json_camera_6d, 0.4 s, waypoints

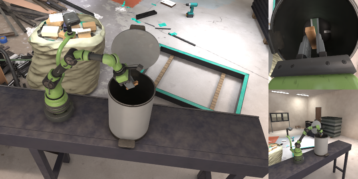R -18 -27 1202, 45 60 66, 0 74 -68, 17. Camera 1240, 7 -67 -74
{"arm": {"position": [-0.018, -0.027, 1.202], "rotation": [0.891, -0.305, -0.336, -0.003, 0.738, -0.675], "gripper": 0.017}}

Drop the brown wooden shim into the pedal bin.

{"arm": {"position": [-0.019, -0.027, 1.202], "rotation": [0.891, -0.305, -0.336, -0.003, 0.737, -0.675], "gripper": 0.067}}
